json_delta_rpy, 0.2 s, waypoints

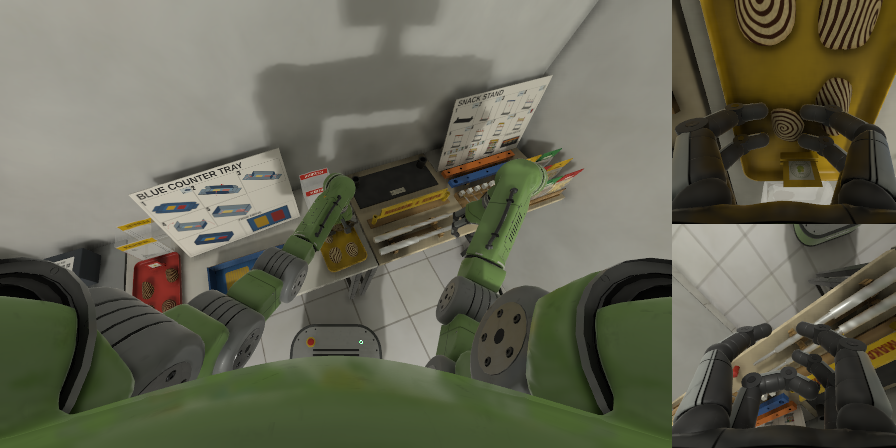R 429 -400 160, 0 1 -100, 26 97 0, 26, tips 18 -21 146, 18 22 146, -18 17 145, -18 22 97. L 517 -8 6, -1 1 -100, -36 93 1, 31, tips 18 23 130, 18 -24 131, -18 -24 131, -18 24 130. Base. Head 0 62. Camera 97 -2 827, 47 0 -88, 0 -100 0

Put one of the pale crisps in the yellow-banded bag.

{"right": {"position": {"x": 0.1, "y": 0.1, "z": 0.0}, "thumb": {"thumb_x": 0.5, "thumb_y": 0.2, "thumb_z": 0.2}, "index": {"index_x": 0.0, "index_y": -0.5, "index_z": 0.7}, "middle": {"middle_x": 1.0, "middle_y": -0.7, "middle_z": -0.6}, "ring": {"ring_x": 0.0, "ring_y": 0.1, "ring_z": -0.1}}, "left": {"position": {"x": -1.2, "y": 0.8, "z": -3.2}, "rotation": {"roll": -0.3, "pitch": -0.2, "yaw": 0.0}, "grip": 0.27, "thumb": {"thumb_x": 0.0, "thumb_y": 3.0, "thumb_z": 1.0}, "index": {"index_x": 0.0, "index_y": -1.0, "index_z": 0.0}, "middle": {"middle_x": 0.0, "middle_y": -1.0, "middle_z": 0.0}, "ring": {"ring_x": 0.0, "ring_y": 0.3, "ring_z": 0.1}}, "base": {"forward": -0.1, "left": 0.0, "turn_left": 0.0}}
